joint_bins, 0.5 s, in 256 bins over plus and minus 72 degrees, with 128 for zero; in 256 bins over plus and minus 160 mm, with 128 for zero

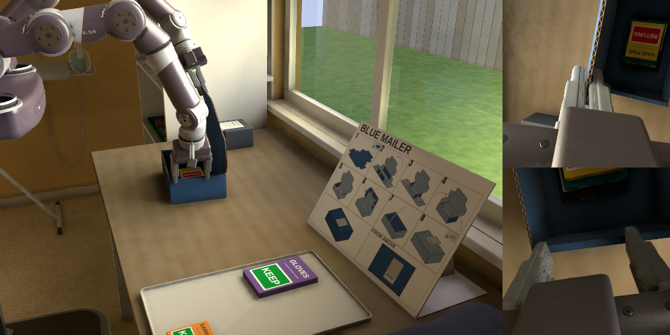R joints 2 72 -2 86 -135 -32 48, 513 -119 87, 0 38 -92, 100 -1 0, 79. L joints -1 47 5 84 -134 -35 50, 599 84 274, 28 -42 -86, -95 2 -32, 7. Torso joints 794. Base. Camera 301 -1415 667, 26 88 -39, 96 -29 -1

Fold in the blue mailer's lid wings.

128 128 128 128 128 128 128 217 128 107 156 138 195 146 52 0 128 128 128 128
